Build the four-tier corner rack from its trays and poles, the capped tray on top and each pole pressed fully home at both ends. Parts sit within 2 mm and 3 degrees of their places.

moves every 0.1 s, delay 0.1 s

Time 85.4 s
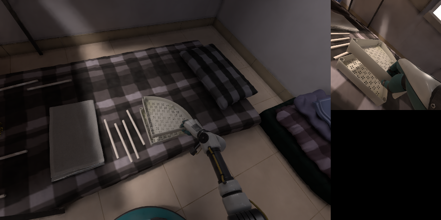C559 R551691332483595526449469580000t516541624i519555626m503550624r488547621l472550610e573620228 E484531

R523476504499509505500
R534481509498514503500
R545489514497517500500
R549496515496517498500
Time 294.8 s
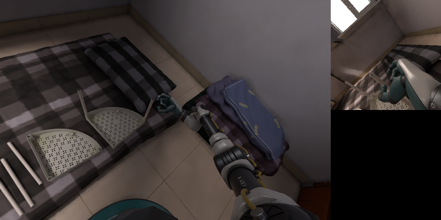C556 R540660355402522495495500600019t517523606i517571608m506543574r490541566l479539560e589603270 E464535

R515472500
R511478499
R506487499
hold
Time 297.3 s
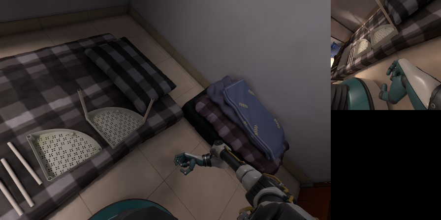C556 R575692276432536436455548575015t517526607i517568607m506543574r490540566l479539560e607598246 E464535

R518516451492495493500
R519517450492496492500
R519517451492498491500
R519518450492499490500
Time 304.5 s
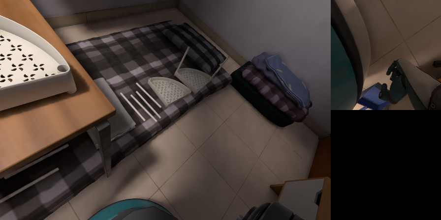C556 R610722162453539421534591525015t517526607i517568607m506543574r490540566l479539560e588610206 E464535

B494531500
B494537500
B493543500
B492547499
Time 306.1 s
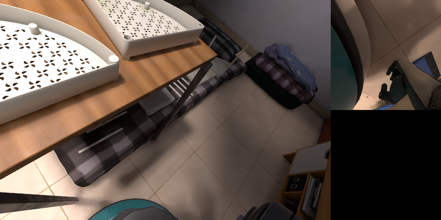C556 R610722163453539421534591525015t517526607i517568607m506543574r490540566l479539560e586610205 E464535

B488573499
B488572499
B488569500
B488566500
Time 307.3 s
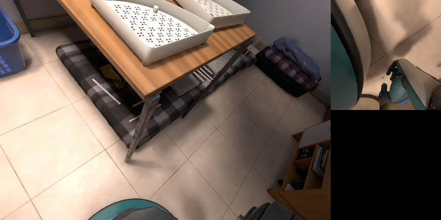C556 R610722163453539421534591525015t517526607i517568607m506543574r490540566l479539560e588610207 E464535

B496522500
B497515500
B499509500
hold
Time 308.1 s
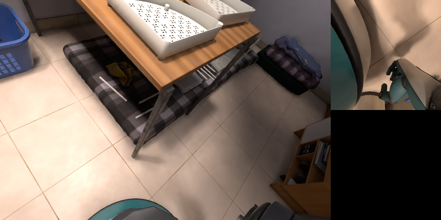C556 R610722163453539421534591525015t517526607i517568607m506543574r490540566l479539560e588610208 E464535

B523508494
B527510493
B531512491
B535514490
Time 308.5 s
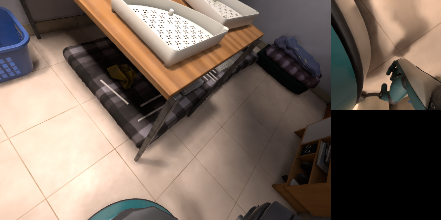C556 R610722163453539421534591525015t517526607i517568607m506543574r490540566l479539560e588610208 E464535

B539515489
B543516489
B547517488
B550518486
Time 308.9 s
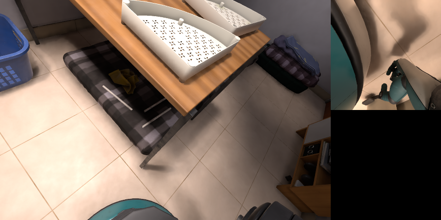C556 R610722163453539421534591525015t517526607i517568607m506543574r490540566l479539560e587610209 E464535

B552519485
B555521484
B557522485
B560522484
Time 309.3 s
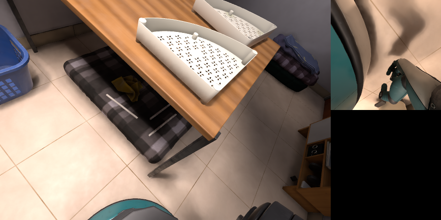C556 R610722163453539421534591525015t517526607i517568607m506543574r490540566l479539560e586610209 E464535

B562522483
B563523482
B564524482
B564524483
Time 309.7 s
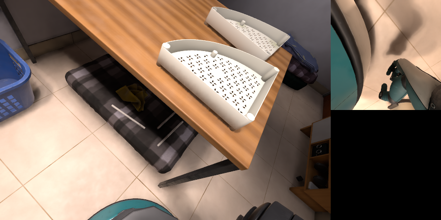C556 R610722162453539421534591525015t517526607i517568607m506543574r490540566l479539560e587610209 E464535

B565524483
B564524482
B563523482
B563523483
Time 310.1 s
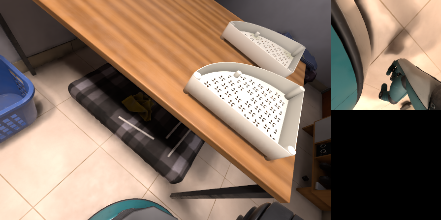C556 R610722163453539421534591525015t517526607i517568607m506543574r490540566l479539560e587610209 E464535

B562522484
B560522484
B557521484
B555521484
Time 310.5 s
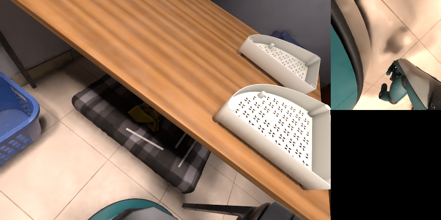C556 R610722162453539421534591525015t517526607i517568607m506543574r490540566l479539560e587610209 E464535

B553520485
B550518486
B546517487
B543516488
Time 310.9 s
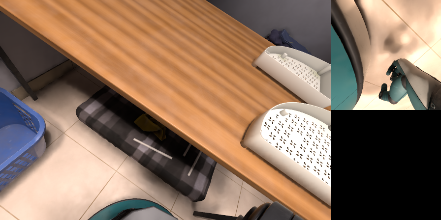C556 R610722163453539421534591525015t517526607i517568607m506543574r490540566l479539560e588610209 E464535

B539515490
B536513491
B531512491
B527510492
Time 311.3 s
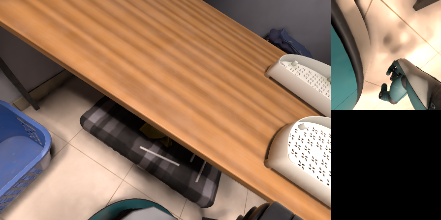C556 R610722163453539421534591525015t517526607i517568607m506543574r490540566l479539560e588610208 E464535

B522508494
B517507495
B512505496
B508503498
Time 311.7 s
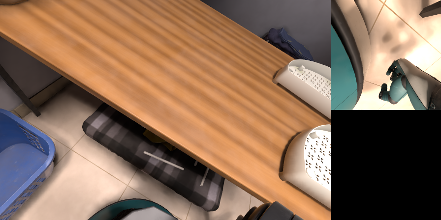C556 R610722162453539421534591525015t517526607i517568607m506543574r490540566l479539560e589610207 E464535

hold
hold
hold
R497497498498502499500
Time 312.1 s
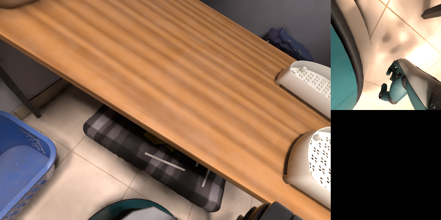C556 R610722163453539421534591525015t517526607i517568607m506543574r490540566l479539560e589610208 E464535

R495498499496504497500
R496506513500502495500
R498517533507497494500
R500521547512494494500
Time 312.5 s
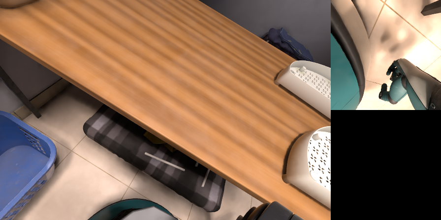C556 R609724166453541422539589523015t517526607i517568607m506543574r490540566l479539560e589609206 E464535

R499520551513492496500
R498517554514492497500
R495513554513493498500
R492506555511494499500
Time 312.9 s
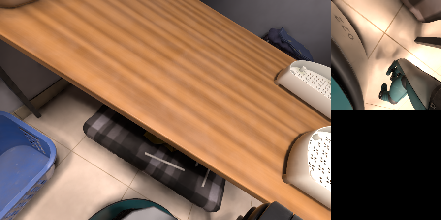C556 R609733187464557426540581543015t517526607i517568607m506543574r490540566l479539560e590610207 E464535

R489498553507496500500
R492481539498501498500
R496466524492506496500
R501460519496510495500
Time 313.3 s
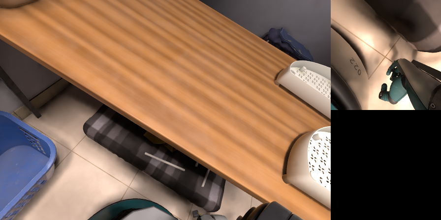C556 R606729206467560427541578547015t517526607i517568607m506543574r490540566l479539560e596604205 E464535

R501464523505512496500
R497471528512511499500
R491478532517509502500
R484481537518505504500
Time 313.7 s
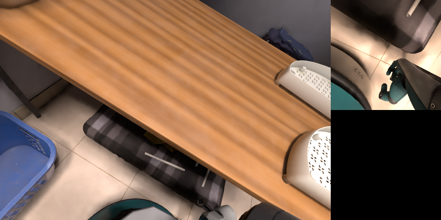C556 R605717217460568438551573547015t517526607i517568607m506543574r490540566l479539560e607591201 E464535

R478482541518501505500
R474486545516495503500
R473490546514490499500
R475494547512487495500
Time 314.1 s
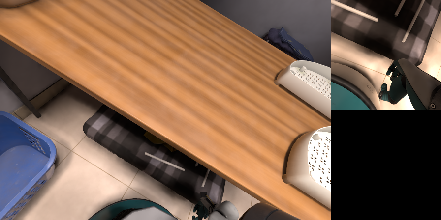C556 R597711235458579455546561564015t517526607i517568607m506543574r490540566l479539560e609588201 E464535

R481497545510486491500
R487499545510488488500
R491499545511491486500
R492499547512493486500
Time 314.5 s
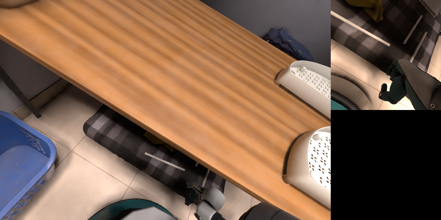C556 R591711255478589461541545580015t517526607i517568607m506543574r490540566l479539560e604596203 E464535

R492499550514495488500
R489501551517497491500
R485504549519498494500
R479507545518497497500
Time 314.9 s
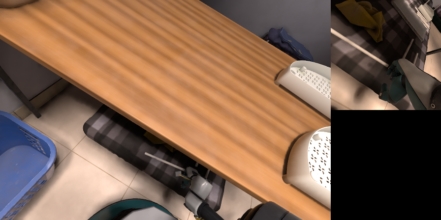C556 R588712276494598480541521589015t517526607i517568607m506543574r490540566l479539560e595606208 E464535

R476509538516495499500
R478507527511494499500
R484504517507495497500
R492501509
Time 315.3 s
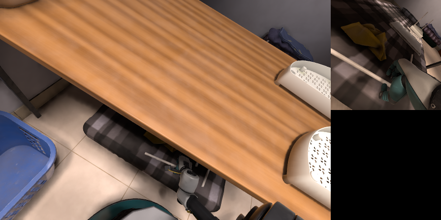C556 R579715291498600498535502594015t517526607i517568607m506543574r490540566l479539560e587613213 E464535

R498499503501499499500
hold
hold
hold
hold
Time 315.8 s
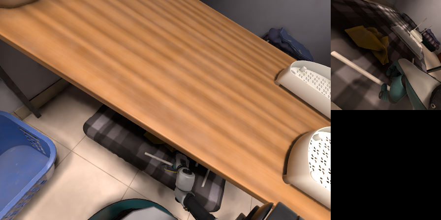C556 R578716293500600500534500594015t517526607i517568607m506543574r490540566l479539560e587614213 E464535

R500509500
R500519500
R499522499
R500518499
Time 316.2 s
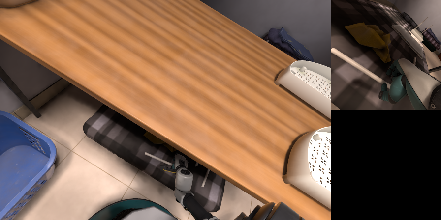C556 R578722293500600500533500594015t517526607i517568607m506543574r490540566l479539560e583616217 E464535

R500514499
R500511500
hold
R500501500
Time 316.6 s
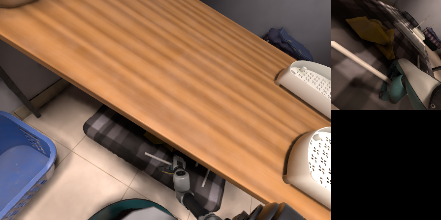C556 R578727293500600500534500594014t517526606i517567607m506543574r490540566l479539560e581618221 E464535

R500500499i500501501
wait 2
R500501499i500501502
R500502499
Rt500500501i499501502
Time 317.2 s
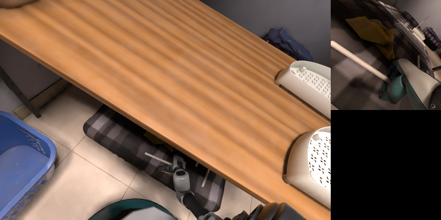C556 R578727293500600500533500594014t517526606i518567607m506543574r490540566l479539560e581618221 E464535

Ri499502502
Ri499502503
hold
Rt500504501i500497502
Ri500496502
R500501499t500505500i500496501
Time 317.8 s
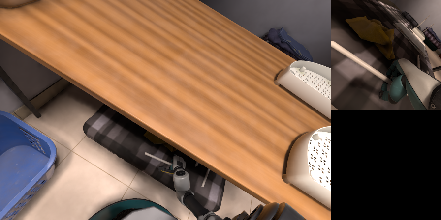C556 R578727294500600500533500594011t517528606i517566607m506543574r490540566l479539560e581618221 E464535

Ri500496501
Ri500496501
Rt500502501i500496501
Rt500497501i500496501
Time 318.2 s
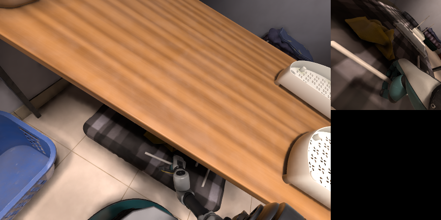C556 R578727294500600500534500594006t517531606i518562607m506543574r490540566l479539560e581618221 E464535

Ri500496501
Ri500496501
Rt501499500i500501500
Rt501508497i501494497m500500498r500500499l500500499
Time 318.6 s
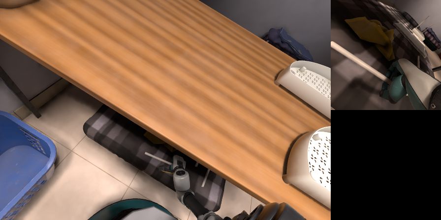C556 R578727294500600500534500594007t517530606i518559607m506543574r490540566l479539560e581618221 E464535

Rt502515494i502488494m500500497r500500497l500500497
Rt502519491i503484491m500500497
Rt502516492i503486492m500500497r500500497l501500497
Rt502516492i503484492m500500497r500500497
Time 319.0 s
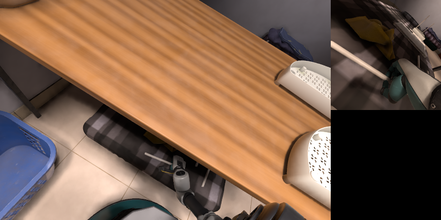C556 R578728293500600500534500594000t518535604i519558605m507543571r490540563l479539557e581618221 E464535

Rm500500497r500500497l501501498
Rm500500497r500500497l500500498
Rm500500497r500500497l500500498
hold
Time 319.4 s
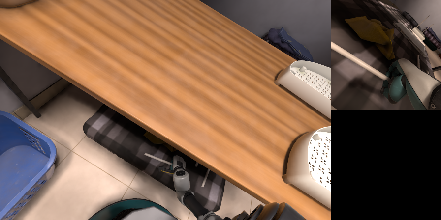C556 R578728293500600500534500594000t517535605i519557606m507543566r491540559l479540554e581618221 E464535

Rm500500497r499501498l500501498
hold
Rm500501498l502498502
hold
hold
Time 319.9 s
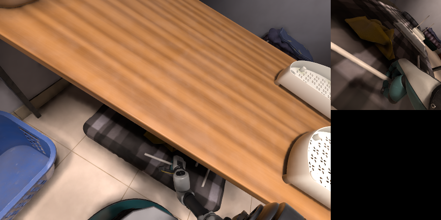C556 R578728293500600500534500594001t517535605i519557606m507544563r490541558l480538554e581618221 E464535

hold
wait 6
R499494498
R499487499
R500480500
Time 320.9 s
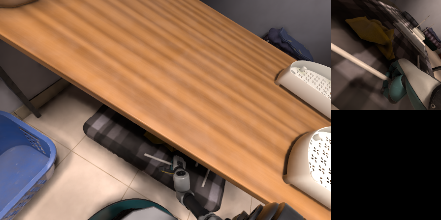C556 R578725293500600500534500594001t517535605i519557607m507544563r490541558l480538554e582617219 E464535

R500476500
R501475499
R500476500
R500485500
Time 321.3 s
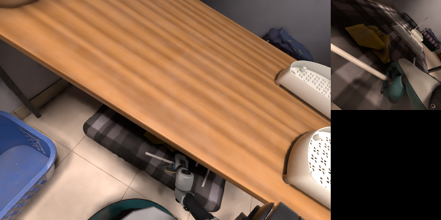C556 R578716293500600500534500594001t517535605i519557607m507544563r490541558l480538554e586614213 E464535

R500493500
hold
hold
R502497496500496499500
R504496491500493498500
